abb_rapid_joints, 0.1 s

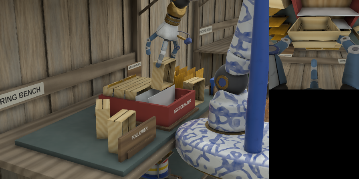R joints 16 -21 -2 128 5 51 -80, 378 -82 1103, 38 -3 -92, 48 86 17, 105, tips 0 -69 146, 58 34 146, -39 22 147. Torso joints 506. Base. Camera -279 1193 1373, 50 -82 -27, -86 -51 -1
MoveAbsJ [15.9,-21.0,-1.9,127.9,5.4,51.1,-79.8], vmax, fine, tool0;
g_MoveTo 105.2;
Set_thumb [0.0,-68.8,146.3];
Set_index [58.5,34.4,146.2];
Set_middle [-39.2,22.4,146.8];
Set_torso [506.3];
Set_base [0.0,0.0,0.0];

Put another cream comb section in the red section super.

MoveAbsJ [15.9,-21.2,-2.1,128.6,5.5,51.0,-80.0], vmax, fine, tool0;
g_MoveTo 90.2;
Set_thumb [-1.0,-57.6,147.6];
Set_index [47.7,19.8,147.4];
Set_middle [-38.9,22.2,146.7];
Set_base [0.0,-0.1,0.0];
